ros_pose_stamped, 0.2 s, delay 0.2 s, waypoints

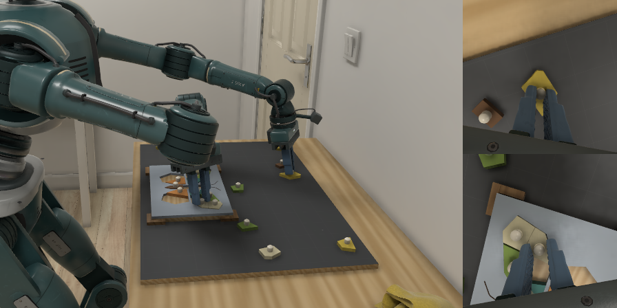R 381 -75 44, 11 -17 -98, -85 -52 -1, 18. L 635 97 35, 18 -9 -98, -48 -88 -1, 11. Base. Camera 281 -1110 571, 15 92 -37, 99 -14 4
right_pose: {position: {x: 0.3812, y: -0.0747, z: 0.0438}, orientation: {x: 0.868, y: -0.487, z: 0.090, w: 0.045}}
right_gripper: {position: 0.0179}
left_pose: {position: {x: 0.6348, y: 0.0973, z: 0.0345}, orientation: {x: 0.963, y: -0.249, z: 0.101, w: 0.022}}
left_gripper: {position: 0.0105}
base: {forward: 0.0000, left: 0.0000, turn_left: 0.000}

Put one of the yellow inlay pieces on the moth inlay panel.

right_pose: {position: {x: 0.3812, y: -0.0747, z: 0.0508}, orientation: {x: 0.868, y: -0.487, z: 0.090, w: 0.045}}
left_pose: {position: {x: 0.6358, y: 0.0963, z: 0.0415}, orientation: {x: 0.963, y: -0.249, z: 0.097, w: 0.023}}
left_gripper: {position: 0.0000}
base: {forward: 0.0002, left: -0.0001, turn_left: 0.000}
